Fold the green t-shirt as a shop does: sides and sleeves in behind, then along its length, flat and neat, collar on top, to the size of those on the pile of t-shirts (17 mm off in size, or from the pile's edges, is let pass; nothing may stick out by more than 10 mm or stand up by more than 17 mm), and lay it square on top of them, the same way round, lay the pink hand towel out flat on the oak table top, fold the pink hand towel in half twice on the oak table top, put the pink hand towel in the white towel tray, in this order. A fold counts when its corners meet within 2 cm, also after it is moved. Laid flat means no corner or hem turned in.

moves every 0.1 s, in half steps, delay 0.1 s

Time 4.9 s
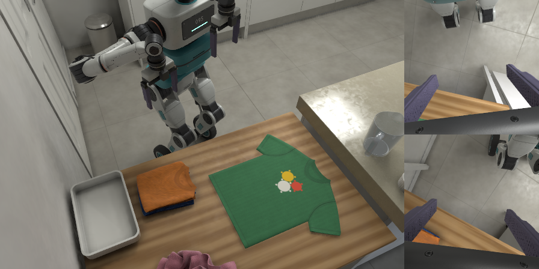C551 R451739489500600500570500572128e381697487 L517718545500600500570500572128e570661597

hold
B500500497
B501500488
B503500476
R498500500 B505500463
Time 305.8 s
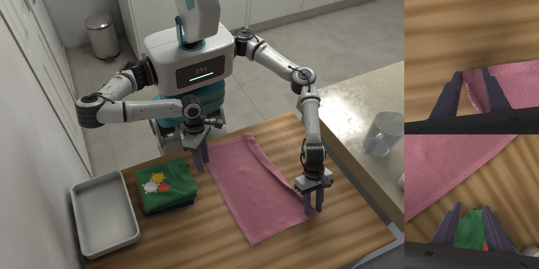C551 R494748410513597480462487409040e411676413 L596784381514593465407500463039e589707478

L519502507
L524500509
L525498512
L527496513
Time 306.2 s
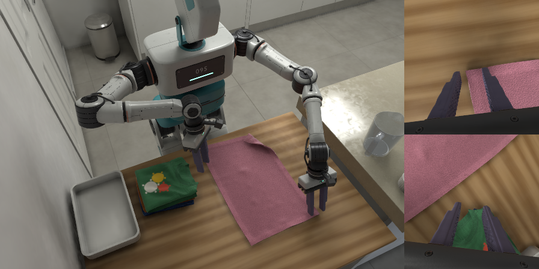C551 R494748410513597480462487409040e411676413 L600784382514593465407500463039e590707480

L526494515
L524488516
L518476518
L509464518
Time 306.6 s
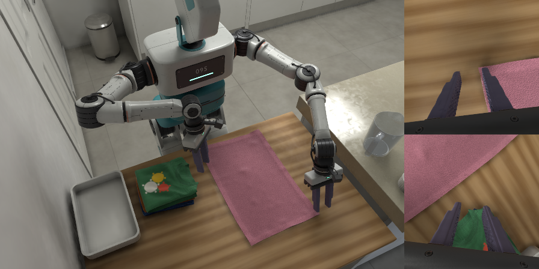C551 R494748410513597480462487409040e411676413 L606783386514592464407500463039e594707483

L500452524
L492448530
L487458532
L488474530
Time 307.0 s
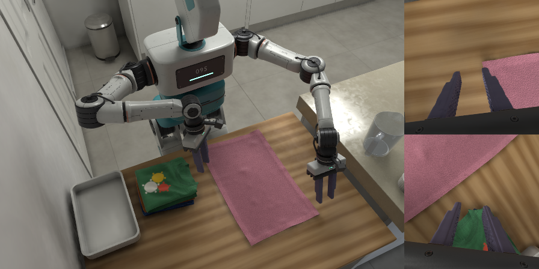C551 R494748410513597480462487409040e411676413 L606773391514592464407500463039e599701489

L491488518
L497496507
hold
hold
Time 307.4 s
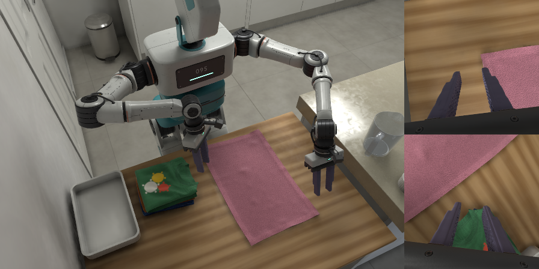C551 R494748410513597480462487409040e411676413 L604769395514592464407500463039e601699493

hold
R500490500e502486501 L500490500e499486497
R500474500e502470501 L500474500e498470499
R500458500e500460500 L500458500e498458499
R499452502e500456500 L500452500e500454500
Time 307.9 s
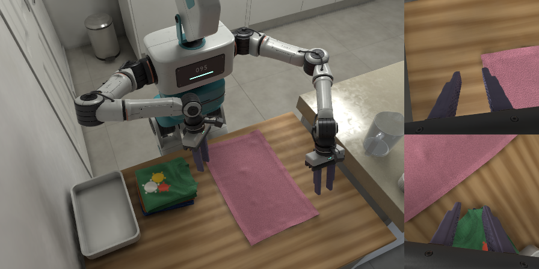C551 R494745410513597480462486409040e411673413 L605766395514593465407500463039e601695493

R500450500e500454500 L500450500e500454500
R500456500e500456500 L500456500e498456499
R500470500e503462499 L500470500e499464497
hold
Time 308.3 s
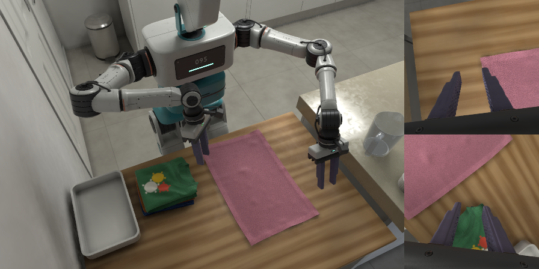C551 R494735410513597480462487409040e411663413 L605756395514593465407500463039e601685493

hold
R500500500
hold
hold
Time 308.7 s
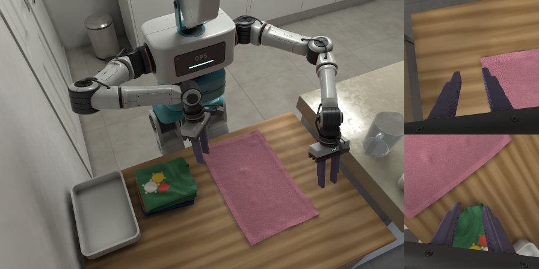C551 R494734410513597480462487409040e411661413 L605755395514593465407500463039e601683493

R499506506500498500500 L494502513501506498500
R500514513501494503500 L486506524504512497500
R500522522501490503500 L477510540505520498500
R501526529501486503497 L469514552508528497500
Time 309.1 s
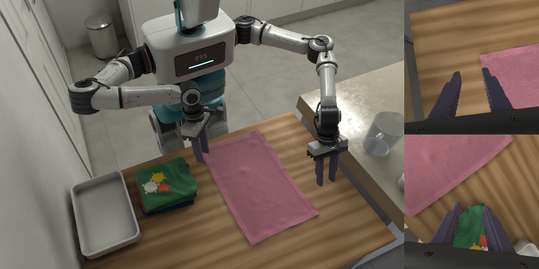C551 R494735412513597481464487408040e411661412 L603755397513593465406501467039e602683495

R501532536503484504500 L463518562508532497500
R500534538503482504500 L462520566508534497497
R500536538503482504500 L461520568508536497500
R502536538502482505500 L458520569511536496500
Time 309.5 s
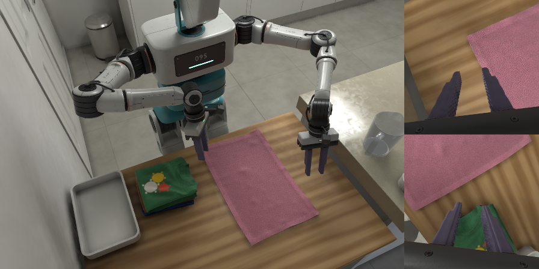C551 R494741419513598483475487404037e413663411 L596759410508594467401505490039e607683504

R502536538502482505500 L458520569511534496500
R502534538503482504500 L459520567511534496500e511498532
R499536539505482504500 L459520567510536498500e509498531
R500536538505482504497 L461518568510536498500e507498528
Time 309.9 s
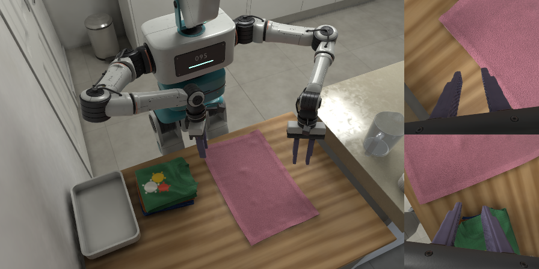C551 R494749427511598487489488401037e418666409 L587763425503596472402508517036e610684513

R502536538503482504500 L461520568511534496500
R502534538503482504500 L459518567509534495497
R500536538503482504500e535510497 L459518567508534497500
R500536538503482504500 L461520568510534498496
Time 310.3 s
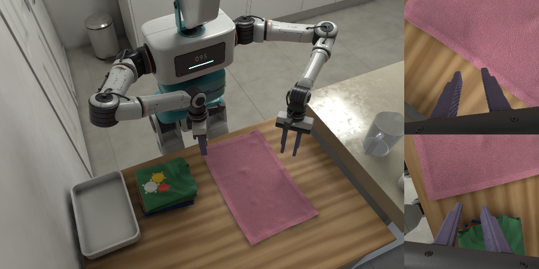C551 R494757436510599490503490401034e424670408 L578767439499598478410509543036e612684519

R502534538503482504500 L461520568511536496500
R502536538502482505500 L461520568511536496500
R500536538502484505500 L459518567508534497500
R500534538503484504497 L461520568508534497500
